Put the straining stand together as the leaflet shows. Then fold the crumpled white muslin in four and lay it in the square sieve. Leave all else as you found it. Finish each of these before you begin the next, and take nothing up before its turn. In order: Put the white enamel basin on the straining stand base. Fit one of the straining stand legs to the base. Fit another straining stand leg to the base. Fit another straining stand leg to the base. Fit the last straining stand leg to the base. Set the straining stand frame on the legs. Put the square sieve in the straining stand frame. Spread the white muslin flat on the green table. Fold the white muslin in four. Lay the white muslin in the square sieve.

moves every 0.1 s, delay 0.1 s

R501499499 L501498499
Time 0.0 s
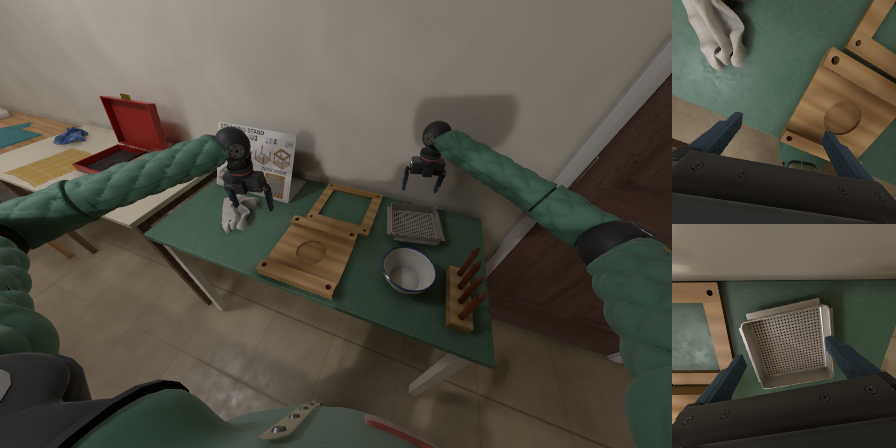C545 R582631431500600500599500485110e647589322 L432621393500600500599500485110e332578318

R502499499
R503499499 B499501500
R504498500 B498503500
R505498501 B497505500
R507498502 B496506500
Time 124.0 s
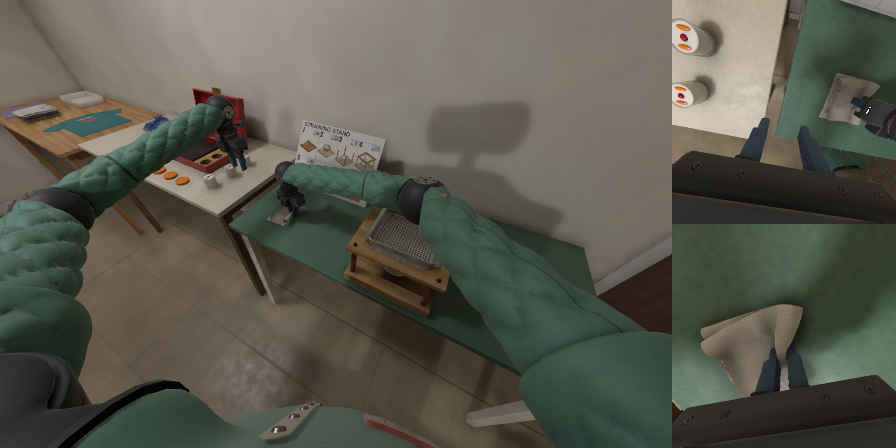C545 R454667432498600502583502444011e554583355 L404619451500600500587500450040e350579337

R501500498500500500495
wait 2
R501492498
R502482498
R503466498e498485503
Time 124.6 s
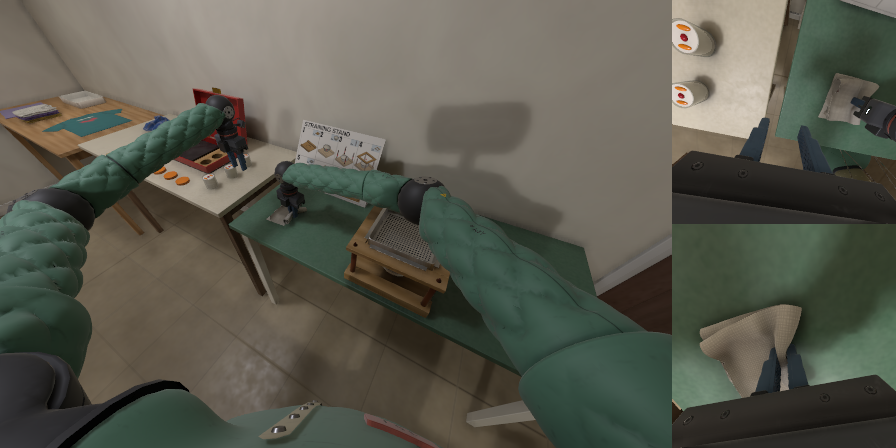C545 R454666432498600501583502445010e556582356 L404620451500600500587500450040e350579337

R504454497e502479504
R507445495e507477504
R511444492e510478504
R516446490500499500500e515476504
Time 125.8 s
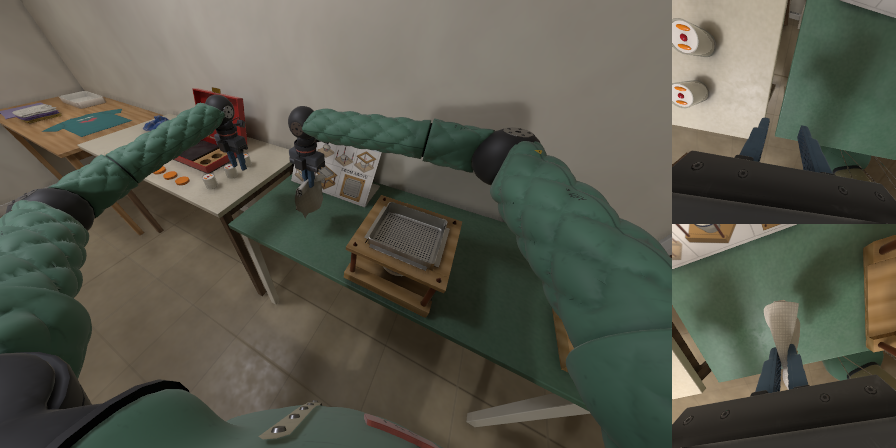C545 R481613415498600502585502448010e597553355 L404619451500600500587500450040e349578337

R541471473
R542473473499499499500
R544476471500498500500e540492484 Le508503507
R545483471e541495482
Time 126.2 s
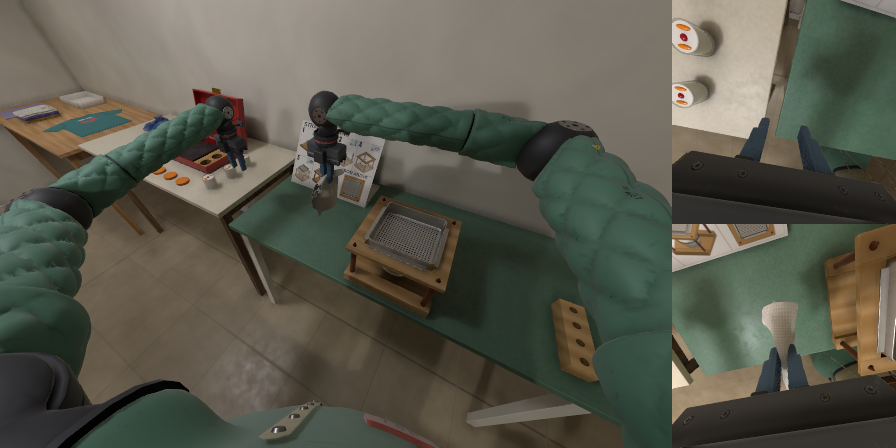C545 R498602404499600501586501450010e616548348 L403620451500600500587500450040e349578337

R546488470e541499480
R546496469499500501500e543506477
R548503468500500502500e546510473
R547508469501500502500e544511471
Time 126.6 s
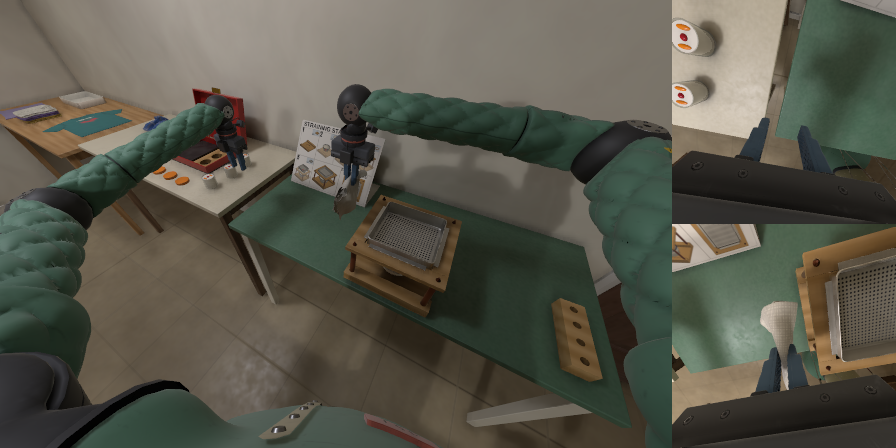C545 R516599392498600502587502451010e636548338 L403620451500600500587500450040e349578337

R546513470501500503500e542513469
R542515472502499504500
R539517475503500506500
R534519478504500508500
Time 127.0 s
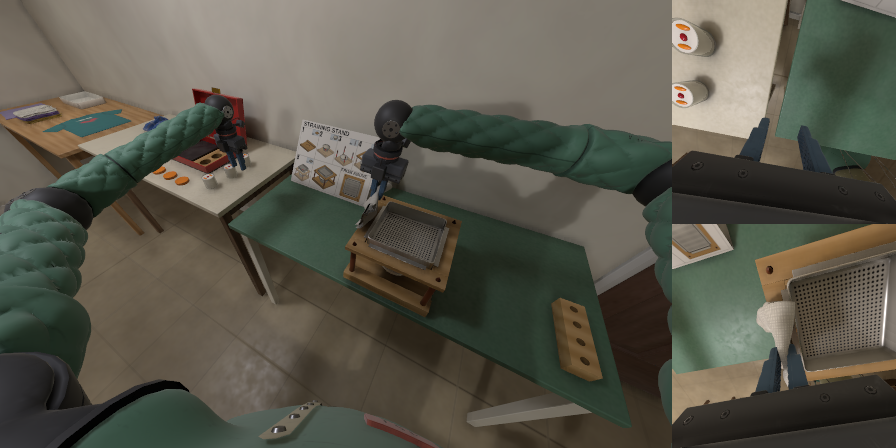C545 R532603382494600504587507451010e650551327 L403619452500600500587500450040e349578337

R533521479505500510500
R531521481505500510500
R529521482505500510500e532520456
R525519484505500509500e526516460
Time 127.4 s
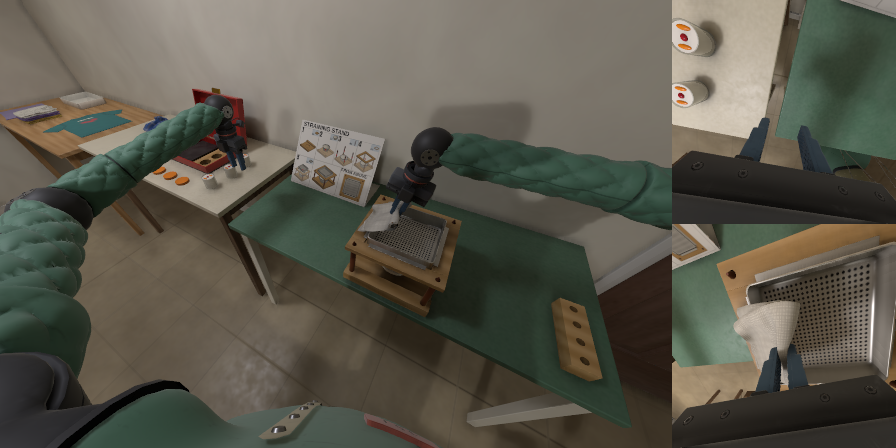C545 R545611373481598511585521452010e667560308 L403619452500600500587500450040e348578337

R524518486505500508500e524513461
R522518487504500508500e520513464
R521517487504500508500
R520516488504500507500
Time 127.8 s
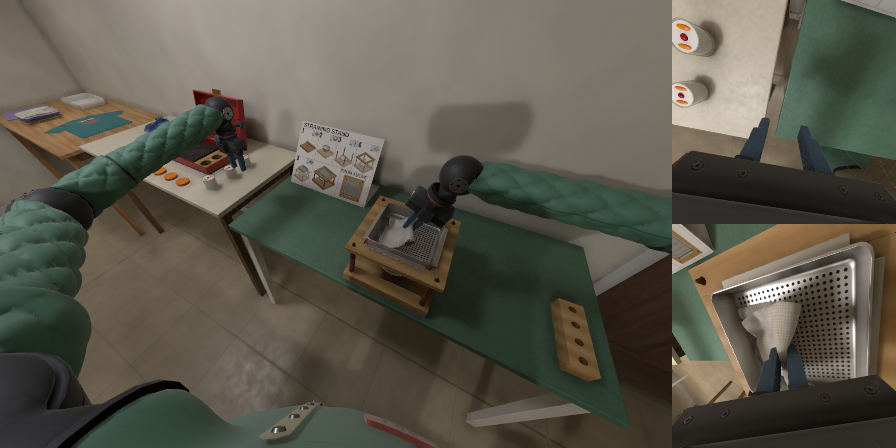C545 R556621367468593517581536454010e680566287 L402620452500600500587500450040e348579338

R518515490504500506500
R511513493
R505511496
R501506499
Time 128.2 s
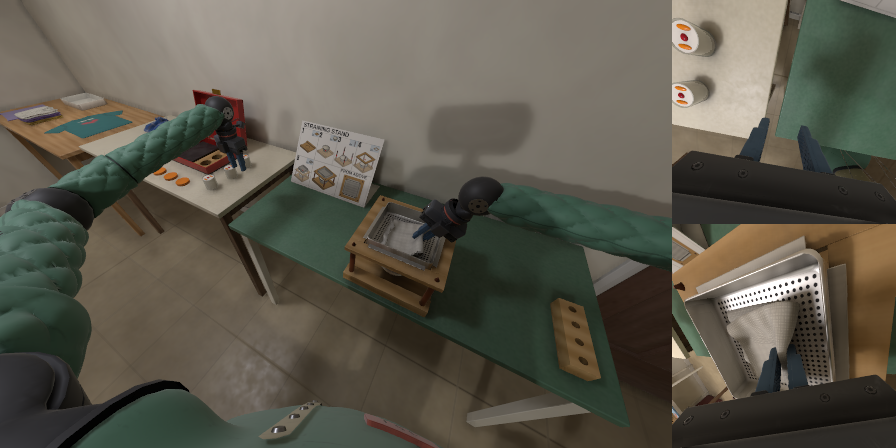C545 R562627364462590521579543456010e684569278 L402619452500600500587500450040e348579338

hold
hold
hold
R501499498
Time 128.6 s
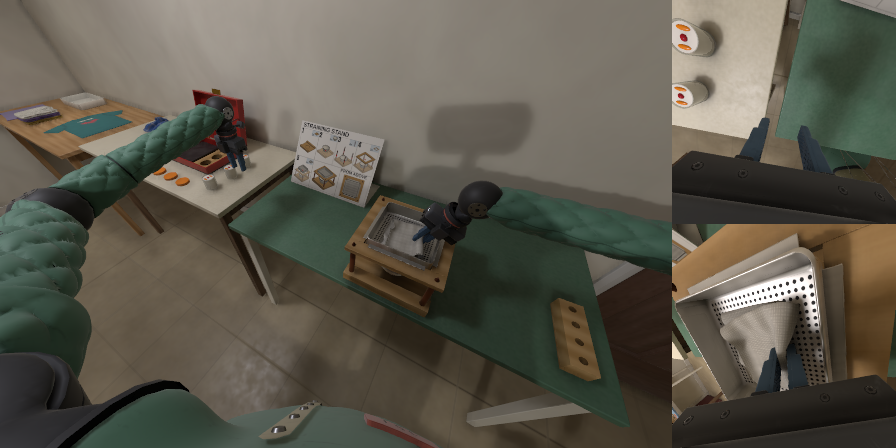C545 R562629364462590521579543456010e684569277 L402620452500600500587500450040e348579338

hold
hold
R500500499
hold
hold
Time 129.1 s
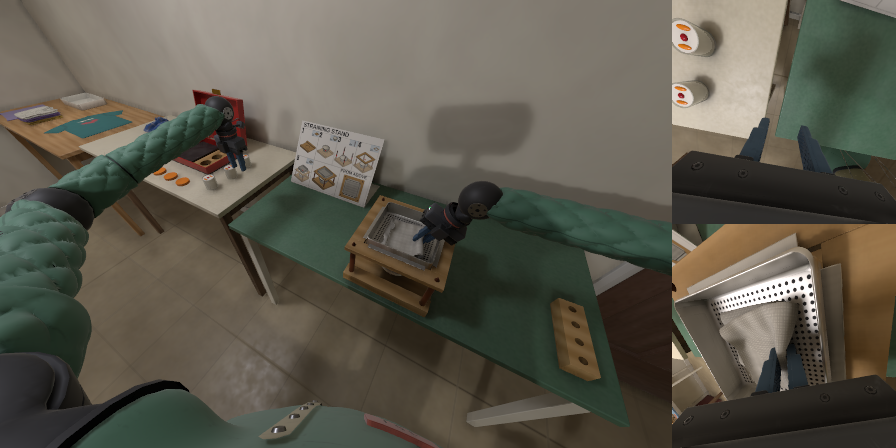C545 R562629364462590521579543456010e684569277 L402620452500600500587500450040e348579338

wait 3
R501497499500500501514
R502494498
R504490497
R507487495500500500512
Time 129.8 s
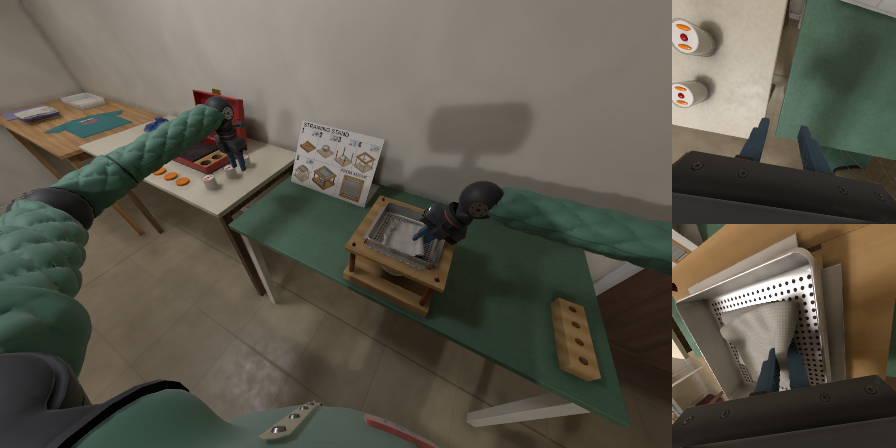C545 R562629364462590521578544456022e684569277 L402620452500600500587500450040e348579338

R509481494
R511475493
R514466491e505485490
R518459489500500500516e508482484
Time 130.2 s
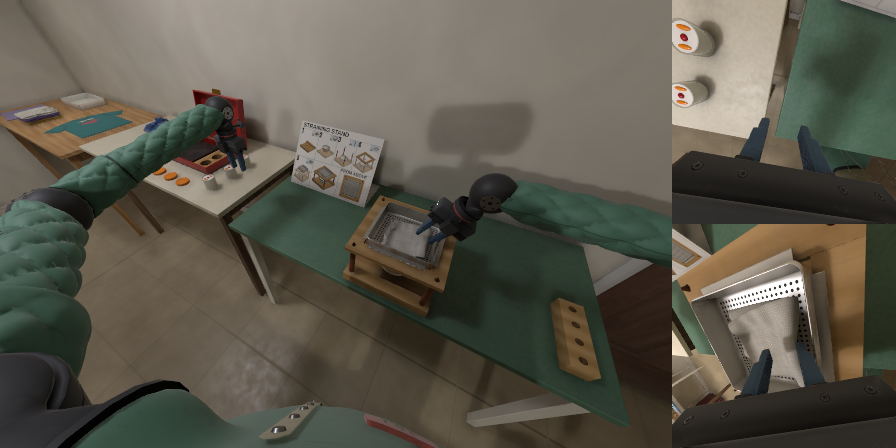C545 R566620362462590521578544456034e687564271 L402620452500600500587500450040e348579338

R524456485e510481476
R530460482e511483469
R532464481
R532468482
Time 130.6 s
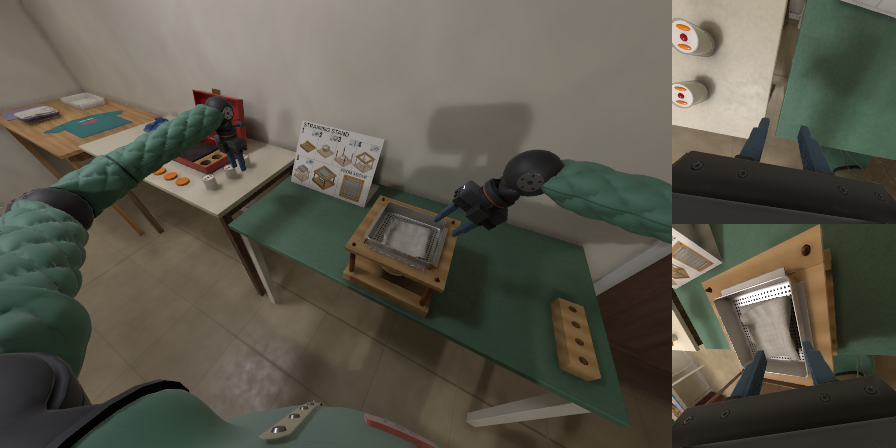C545 R575605357462590521578544456050e691558261 L402620452500600500587500450040e348579338

R525477485
R517484490
R508492495
hold
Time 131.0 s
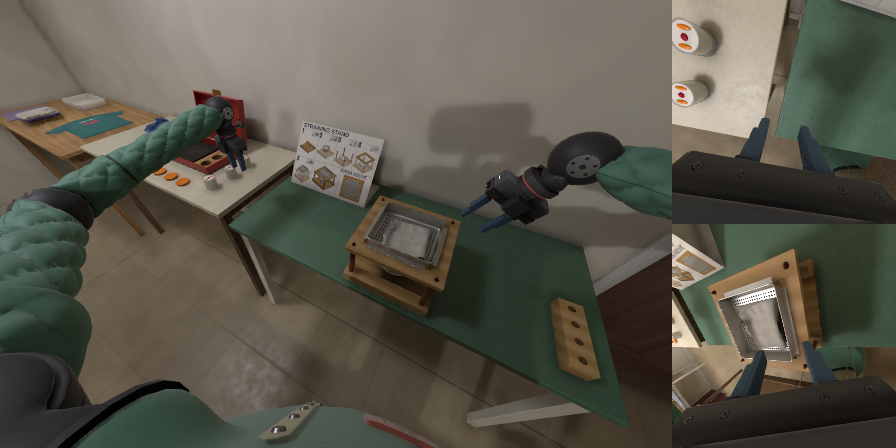C545 R585595351462590521578544456050e694554249 L402619452500600500587500450040e348579339

hold
hold
hold
hold
R499498498
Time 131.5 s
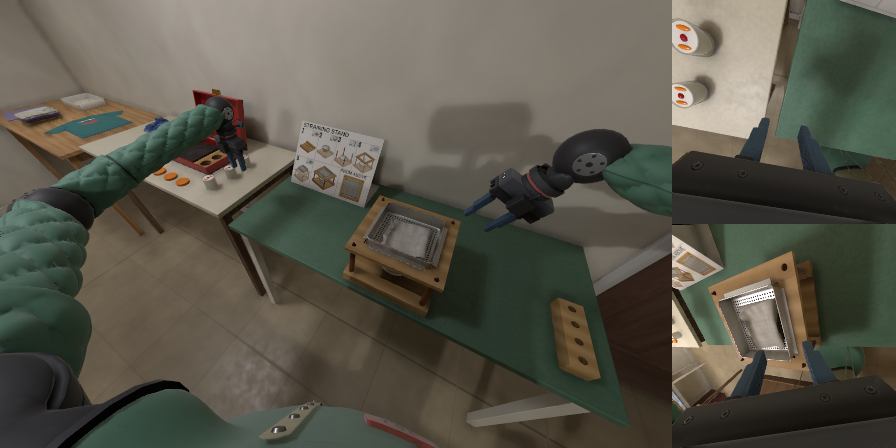C545 R586595351462590521578544456050e694554248 L402620452500600500587500450040e348579338

hold
R499498499
hold
hold
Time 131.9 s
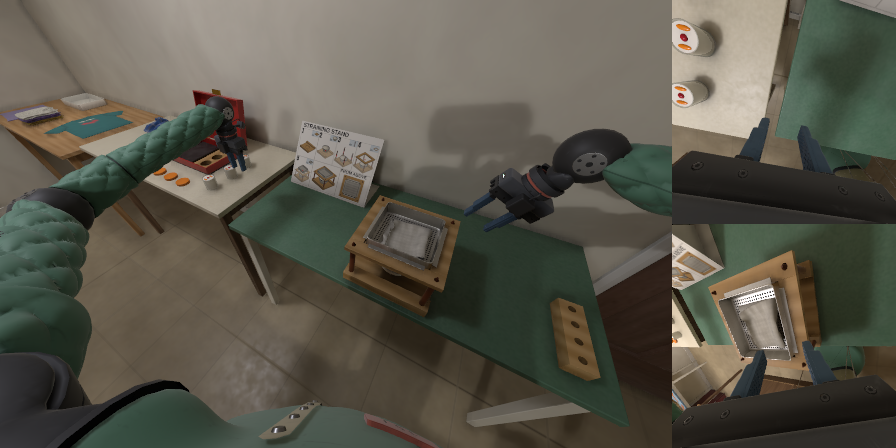C545 R586594351462590521578544456050e694554248 L402620452500600500587500450040e348579338

hold
hold
hold
hold
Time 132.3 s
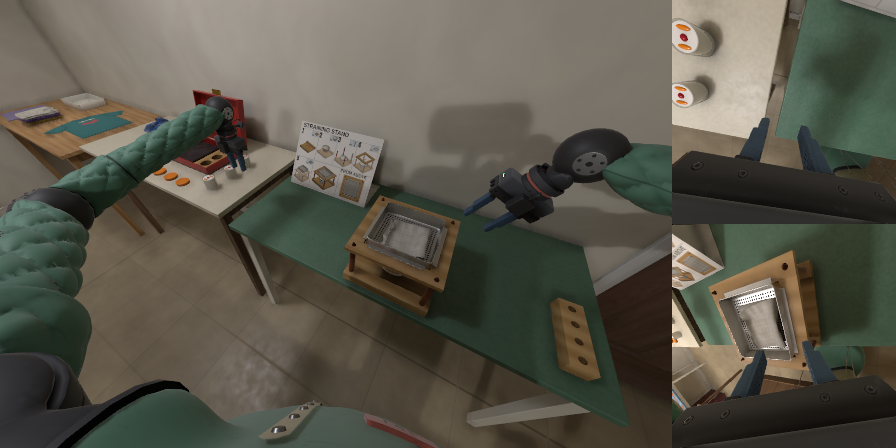C545 R586594351462590521578544456050e694554248 L402620452500600500587500450040e348579338

hold
hold
hold
hold
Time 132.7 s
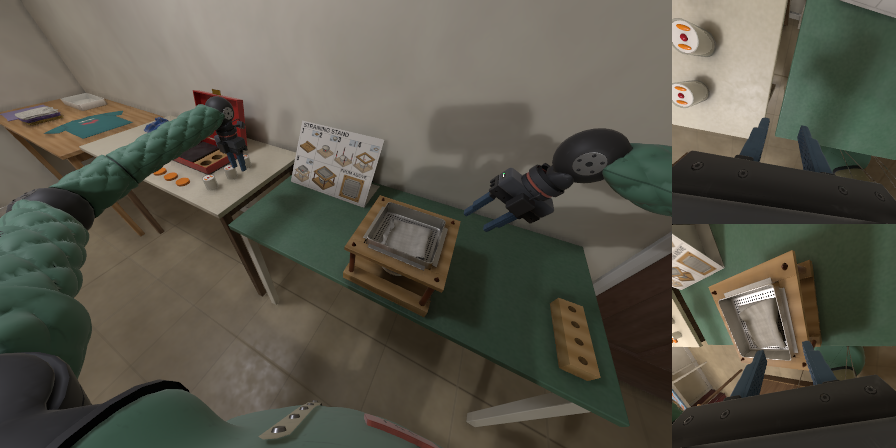C545 R586594351462590521578544456050e694554248 L402620452500600500587500450040e348579338

done
